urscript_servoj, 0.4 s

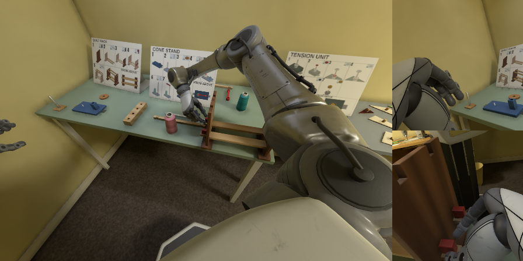R joints 93 49 -122 64 -40 107 79, 523 -315 83, -46 -55 -70, -71 70 -8, 12, tips 15 31 134, 17 71 136, 7 47 80, -11 44 71. L joints 18 55 -14 134 12 -62 73, 632 306 204, 63 -28 -73, -78 -24 -58, 45, tips 14 -20 134, 25 -81 135, 7 -81 135, -11 -82 132. Torso joints 576. Base. Head -30 47. Camera 124 -40 514, 59 -34 -73, -50 -87 0
servoj([1.6168, 0.8522, -2.1333, 1.1221, -0.7034, 1.8694, 1.3849]) # right
rq_move(225) # right
set_thumb([0.015, 0.031, 0.134]) # right
set_index([0.017, 0.071, 0.136]) # right
set_middle([0.007, 0.047, 0.080]) # right
set_ring([-0.011, 0.044, 0.071]) # right
servoj([0.3150, 0.9564, -0.2530, 2.3418, 0.2055, -1.0882, 1.2668]) # left
rq_move(144) # left
set_thumb([0.014, -0.020, 0.134]) # left
set_index([0.025, -0.081, 0.135]) # left
set_middle([0.007, -0.081, 0.135]) # left
set_ring([-0.011, -0.082, 0.132]) # left
set_torso([0.576])
set_base([0.000, 0.000, 0.0000])
set_head([-0.5225, 0.8201])

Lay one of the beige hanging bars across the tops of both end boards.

servoj([1.6514, 0.7862, -2.1162, 1.0191, -0.6656, 1.9550, 1.3908]) # right
set_ring([-0.011, 0.044, 0.070]) # right
rq_move(143) # left
set_thumb([0.013, -0.020, 0.134]) # left
set_index([0.025, -0.082, 0.135]) # left
set_middle([0.007, -0.082, 0.135]) # left
set_base([0.000, 0.000, -0.0004])
